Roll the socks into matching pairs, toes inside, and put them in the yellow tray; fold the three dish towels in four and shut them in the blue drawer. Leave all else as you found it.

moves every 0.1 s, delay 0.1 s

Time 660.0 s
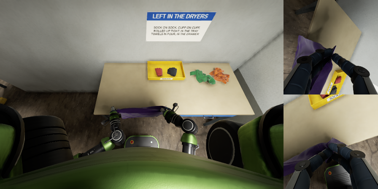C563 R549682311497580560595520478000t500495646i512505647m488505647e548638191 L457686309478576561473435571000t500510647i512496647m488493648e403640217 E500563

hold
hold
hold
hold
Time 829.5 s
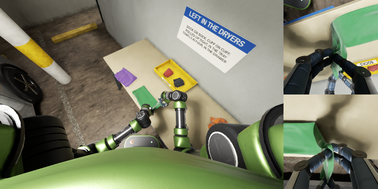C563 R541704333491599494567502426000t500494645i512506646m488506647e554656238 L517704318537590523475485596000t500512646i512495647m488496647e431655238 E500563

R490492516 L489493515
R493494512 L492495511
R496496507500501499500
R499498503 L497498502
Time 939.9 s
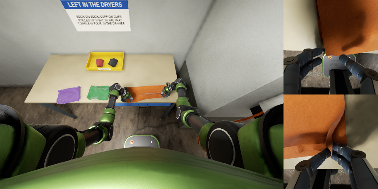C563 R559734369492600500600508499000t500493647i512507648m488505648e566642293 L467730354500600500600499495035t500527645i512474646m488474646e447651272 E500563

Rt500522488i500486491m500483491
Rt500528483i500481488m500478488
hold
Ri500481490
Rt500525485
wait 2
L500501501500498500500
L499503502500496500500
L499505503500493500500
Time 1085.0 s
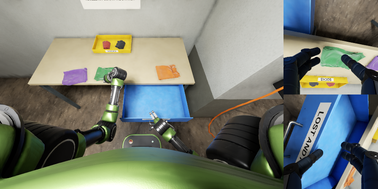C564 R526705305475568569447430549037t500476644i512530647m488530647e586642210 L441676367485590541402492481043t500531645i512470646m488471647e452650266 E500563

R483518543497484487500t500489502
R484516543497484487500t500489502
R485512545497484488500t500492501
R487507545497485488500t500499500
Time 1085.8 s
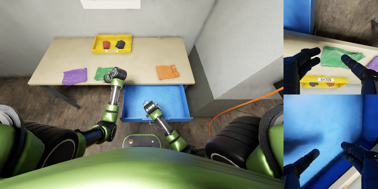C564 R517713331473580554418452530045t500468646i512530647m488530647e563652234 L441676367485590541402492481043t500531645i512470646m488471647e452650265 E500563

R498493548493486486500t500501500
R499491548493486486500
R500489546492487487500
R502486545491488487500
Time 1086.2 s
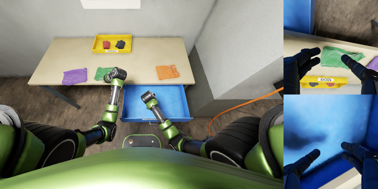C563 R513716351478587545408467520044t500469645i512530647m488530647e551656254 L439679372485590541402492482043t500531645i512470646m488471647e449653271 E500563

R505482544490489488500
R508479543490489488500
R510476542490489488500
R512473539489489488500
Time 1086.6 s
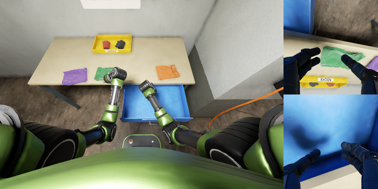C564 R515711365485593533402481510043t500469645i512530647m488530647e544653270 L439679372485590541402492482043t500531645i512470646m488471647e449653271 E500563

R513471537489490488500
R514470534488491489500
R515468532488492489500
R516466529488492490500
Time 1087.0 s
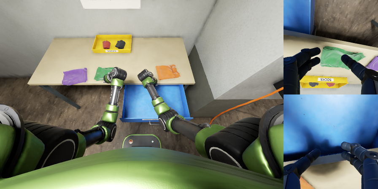C564 R519703376494598520400494501043t500469645i512530647m488530647e538646286 L439679372485590541402492482043t500531645i512470646m488471647e449653270 E500563

R517465526489492491500
R517466523489493492500
R515470518491494493500
R512476513493496494500
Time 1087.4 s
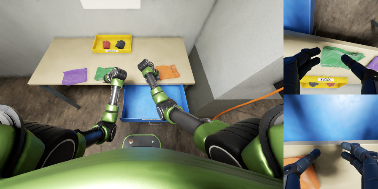C564 R524693385503600507400503492043t500469645i512530647m488530647e535639298 L439679372485590541402493482043t500531645i512470646m488471647e449653270 E500563

R508484508496497496500
hold
hold
hold
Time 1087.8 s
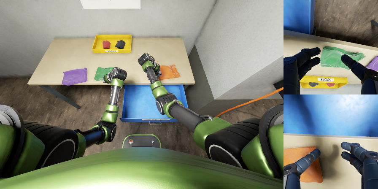C564 R527687388508600501401508488043t500469645i512530647m488530647e534634304 L439679372485590541402493482043t500531645i512470646m488471647e449653270 E500563

hold
hold
B507495500
B519487501
B533478502
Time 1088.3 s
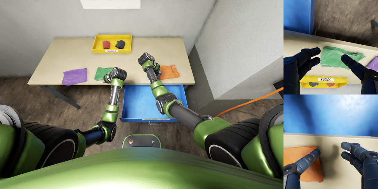C564 R527687389508600501401508488043t500469645i512530647m488530647e535634305 L439679372486590541402493482043t500531645i512470646m488471647e449653271 E500563

B541472502
B545470501
B542472501
B534477501
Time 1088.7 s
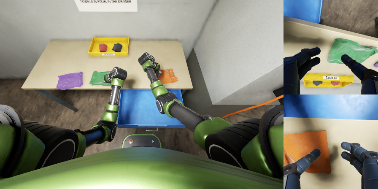C563 R525688390508600501401508488043t500469645i512530647m488530647e532634306 L437680374485590541402492482043t500531645i512470646m488471647e446653272 E500563

B521485501
hold
hold
hold
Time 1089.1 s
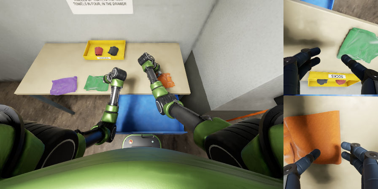C563 R529681386508600501401508487043t500469645i512530647m488530647e536628300 L441673369485590541402492481043t500531645i512470646m488471647e450646266 E500563

hold
hold
hold
hold
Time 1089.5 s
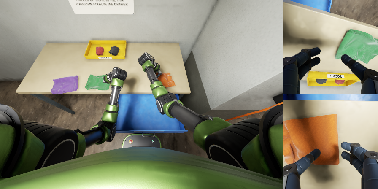C563 R531684387508600501401508488043t500469645i512530647m488530647e538631302 L443676371486590541402493482043t500531645i512470646m488471647e453650269 E500563

hold
hold
hold
hold
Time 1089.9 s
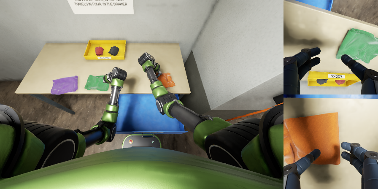C563 R525685386508600501401508488043t500469645i512530647m488530647e533632302 L437677370485590541402492482043t500531645i512470646m488471647e447651268 E500563

hold
hold
R501502499
R500504499
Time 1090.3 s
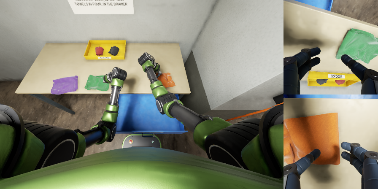C564 R527686388508600501401508487043t500469645i512530647m488530647e535633304 L439679371485590541402492480043t500531645i512470646m488471647e450652269 E500563

R500508499
R500510500
R500513501
R501513501
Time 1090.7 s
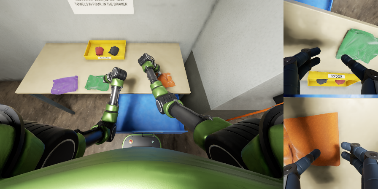C564 R527688388508600501401508487043t500469645i512530647m488530647e535633304 L439678371485590541402493480043t500531645i512470646m488471647e450652269 E500563

R501512500
R501509500
R500505500500500500500
hold
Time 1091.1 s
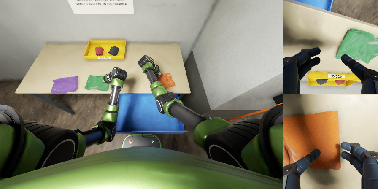C564 R527693389508600501401508487043t500469645i512530647m488530647e535633304 L439679370485590541402493480043t500531645i512470646m488471647e450652269 E500563

hold
hold
hold
R500502499
R499505499
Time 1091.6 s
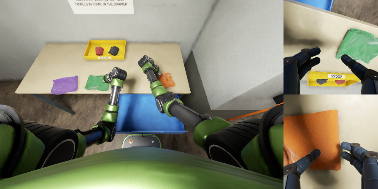C564 R527693389508600501401508487043t500469645i512530647m488530647e535632305 L439679371485590541402493480043t500531645i512470646m488471647e450652269 E500563

R498508499500500499500
R498510499
R498511499
R499512499500500499500
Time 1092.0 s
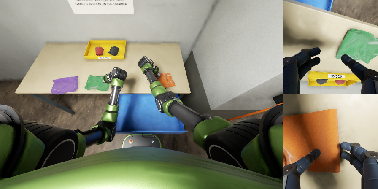C564 R526696389509600501401509487043t500469645i512530647m488530647e534631305 L439679371485590541402493480043t500531645i512470646m488471647e450652269 E500563

R500512499
R500511499
R501509499
R500507499
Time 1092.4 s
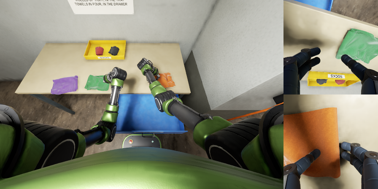C564 R526700389510600501401510487043t500469645i512530647m488530647e534631306 L439678371485590541402493480043t500531645i512470646m488471647e450652269 E500563

R501505499
R501504499
hold
hold
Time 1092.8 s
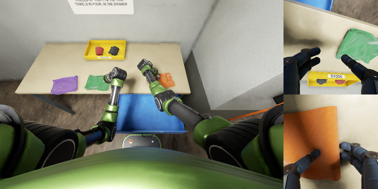C564 R526701389510600501401510487043t500469645i512530647m488530647e533630307 L439678370485590541402493480043t500531645i512470646m488471647e450652269 E500563

hold
R502501499500500499500t500504500i500496500m500496500
R502501499501500498500t500505500i500495500m500495500
R503501499t500505500i500495500m500495500
R503500499501500497500t500505500i500495500m500495500
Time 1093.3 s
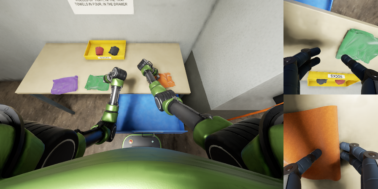C563 R530699387510599501401510488036t500473645i512526647m488526647e536628305 L442676370486590541402493482043t500531645i512470646m488471647e452650268 E500563

R504500498500500497500t500505500i500495500m500495500
R504500498500500497500t500505500i500495500m500495500
R504500499500500497500t500505500i500495500m500495500
R504500499500500497500t500505500i500495500m500495500
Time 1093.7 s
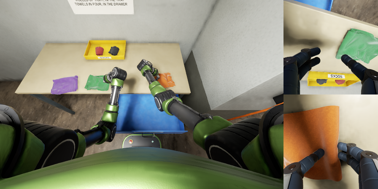C564 R527702389513599502402513487026t500479645i512521646m488521646e533630307 L439678371485590541402493480043t500531645i512470646m488471647e450652269 E500563

R503500499501500497500t500505500i500495500m500495500
R503500499t500505500i500495500m500495500
R503500499501500497500t500505500i500495500m500495500
R503500499t500505500i500495500m500495500
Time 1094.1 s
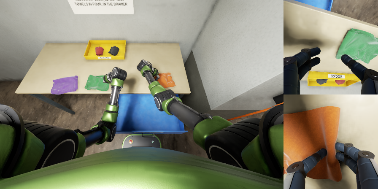C564 R528702389516599502402516487015t500484646i512516646m488516646e533630307 L439678371485590541402493480043t500531645i512470646m488471647e450652269 E500563

R503500499500500497500t500505500i500495500m500495500
R503500499500500497500t500505500i500495500m500495500
R503500499t500506500i500495500m500495500
R503501499500500498500t500506500i500495500m500495500
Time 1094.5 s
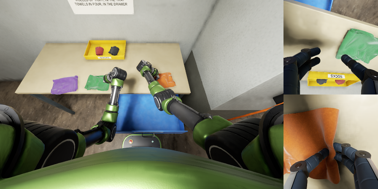C564 R529702390519598502403519487006t500488646i512512647m488512647e532629307 L439678371485590541402493480043t500531645i512470646m488471647e450652269 E500563

R503501499t500502499i500494499m500494499
R503501499500500499500i500493499m500493499
Ri500493499m500498499
R502501499i500493499
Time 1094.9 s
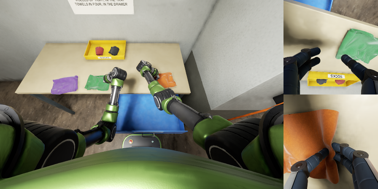C563 R533699387520598502403520489004t500488647i512509647m488509647e535626306 L443676370486590541402493482043t500531645i512470646m488471647e452650268 E500563

Ri500493499
Ri500497499m500498499
Rt500512495i500491496m500491497
Rt500520490i500485492m500485493
Rt500525486i500480490m500481491
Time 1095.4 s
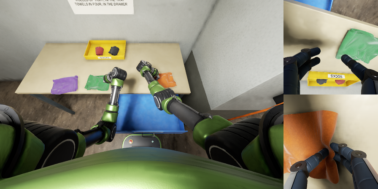C564 R529702390520598502403520487002t500489646i512507647m488509647e532629308 L439679371485590541402493480043t500531645i512470646m488471647e450652269 E500563

Ri500481490
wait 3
R501496499501500500500
R502492499502500500500
R503486500503500500500
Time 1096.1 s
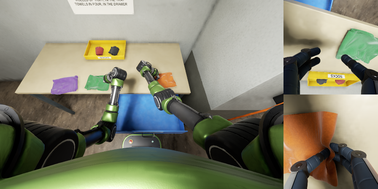C564 R530702390520598503403520487000t500491644i512506647m488508646e532629308 L439678371485590541402493480043t500531645i512470646m488471647e450652269 E500563

R505481500504500500500t500521489
R506476500505500500500
R507473499506500500500
R508473499507499500500
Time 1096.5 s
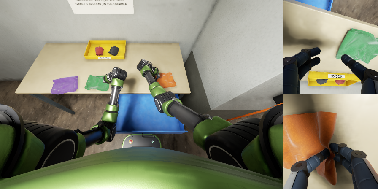C564 R531697390520598506403521488000t500492644i512505647m488507646e533632305 L439678370485590541402493480043t500531645i512470646m488471647e450652269 E500563

R508472498507499499500
R508473498507497496500
R508473497507497494500
R508473497507496492500
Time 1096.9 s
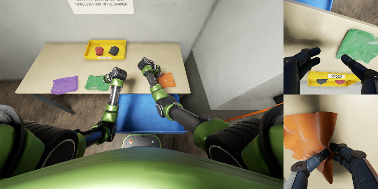C564 R533689390521597514403523488000t500492644i512505647m488507646e536636300 L439678371485590541402493480043t500531645i512470646m488471647e450652269 E500563

R509473496508496491500
R509473496508496491500
R510474495508496491500
R510475495507496491500
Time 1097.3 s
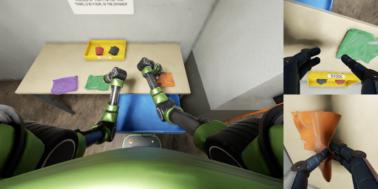C564 R536681390528593522406532486000t500492644i512505647m488507646e536640295 L439679371485590541402493480043t500531645i512470646m488471647e450652269 E500563

R510477494507497492500
R509480495506497493500
R507484495505498495500
hold
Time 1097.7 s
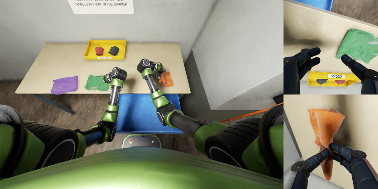C564 R539673388536588531410541485000t500492644i512506647m488507646e538643289 L439678371485590541402493480043t500531645i512470646m488471647e450652269 E500563

hold
hold
R501499499500500499500
hold
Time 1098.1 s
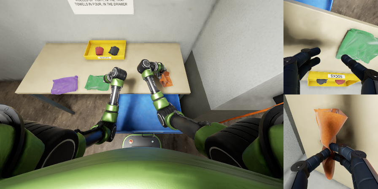C564 R540671388537587533411543485000t500492644i512506647m488507646e538644289 L439679371485590541402492480043t500531645i512470646m488471647e450652269 E500563

hold
hold
R502495499501499500500
R505489498501497499500
R507482498501496498500
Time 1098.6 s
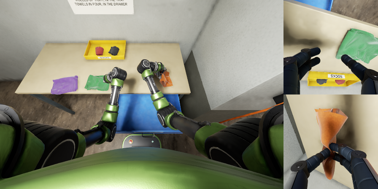C564 R540670388537587533412544485000t500492644i512506647m488507646e538644289 L439678371485590541402493480043t500531645i512470646m488471647e450652269 E500563

R509476497502495497500
R509472497502494497500
R509471496503493496500
R508471495502492496500
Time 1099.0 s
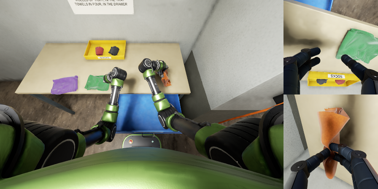C564 R542663388538585537414547481000t500492644i512506647m488507646e539645287 L439678371485590541402493480043t500531645i512470646m488471647e450652269 E500563

R507472493502492496500
R505474493502492496500
R504477492503492496500
R502480492503492496500
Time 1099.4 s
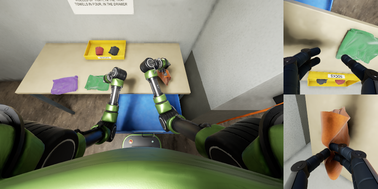C564 R544655386538583542418551474000t500492644i512506647m488507646e541646284 L439679371485590541402492480043t500531645i512470646m488471647e450652269 E500563

R501482492503492496500
R499485491502491495500
R498488489501489494500
R494490487500487494500
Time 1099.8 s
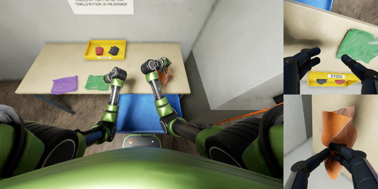C564 R545650384537580548423555469000t500492644i512506647m488507646e542648280 L439678371485590541402492480043t500531645i512470646m488471647e450652269 E500563

R491491484499486493500
R487491482499485493500
R484492480499485493500
R481493478499485493500
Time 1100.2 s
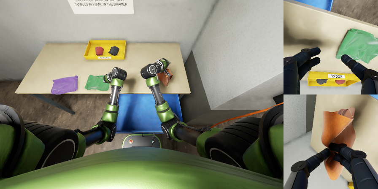C563 R545645377536577552432560458000t500492644i512506647m488507646e545648271 L442676370486590541402492482043t500531645i512470646m488471647e452650268 E500563

R480494477499485493500
R479495475499485493500
R480496475499485493500
R480496475499485493500
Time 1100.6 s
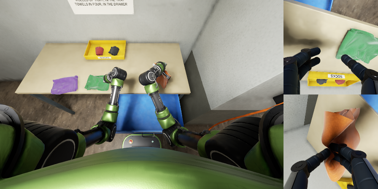C563 R539643371533576556444564448000t500492644i512506647m488507646e547650263 L442676370486590541402492482043t500531645i512470646m488471647e452650268 E500563

R482497476498486494500
R483499477498486495500
R485499478497486497500
R486500478497486498500
